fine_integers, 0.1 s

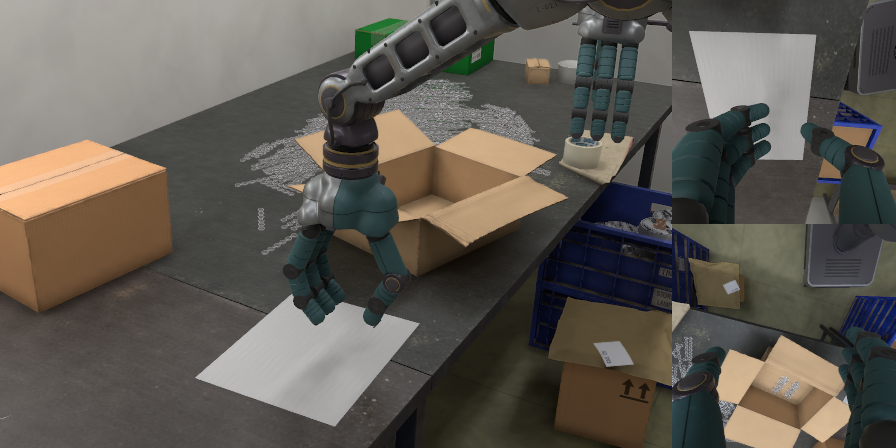R 468 -457 315, 0 0 -100, 0 100 0, 202, tips 0 -119 232, 37 116 235, 0 116 235, -37 116 235. L 826 82 111, 0 1 -100, -98 18 1, 52, tips 0 44 232, 37 -37 234, 0 -37 234, -37 -37 234. Camera 519 1231 816, 25 -87 -43, -96 -28 1
46782,-45657,31490,-4,-31403,-28,20170,0,-11901,23209,3685,11633,23473,0,11633,23473,-3685,11633,23473,82628,8215,11105,-20111,24112,151,5227,0,4391,23182,3685,-3666,23447,0,-3667,23447,-3685,-3667,23447

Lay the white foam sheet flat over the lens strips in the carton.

46772,-45648,31499,-7,-31406,-13,20170,0,-11900,23209,3685,11633,23474,0,11633,23474,-3685,11633,23474,82755,8114,10929,-19924,24242,-14,4827,0,4190,23182,3685,-3766,23447,0,-3767,23447,-3685,-3767,23447
